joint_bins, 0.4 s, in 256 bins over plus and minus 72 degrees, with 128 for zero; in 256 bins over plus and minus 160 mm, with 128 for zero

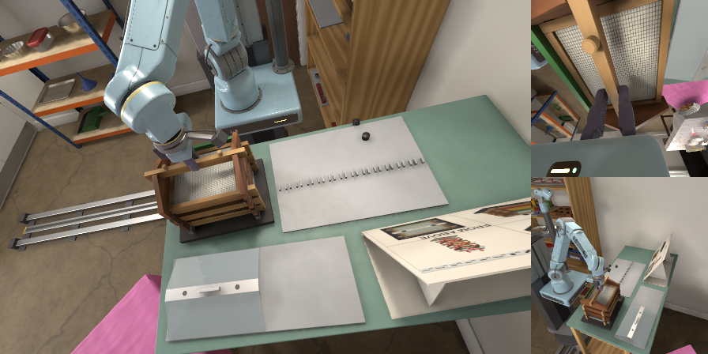R joints -29 22 -50 106 -1 72 39, 496 -74 217, -1 -1 -100, 100 5 -1, 17. Torso joints 497. Base. Camera 821 139 650, -51 -11 -86, 11 98 -19

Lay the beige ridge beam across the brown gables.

128 128 128 126 127 130 128 92 128 128 128 128
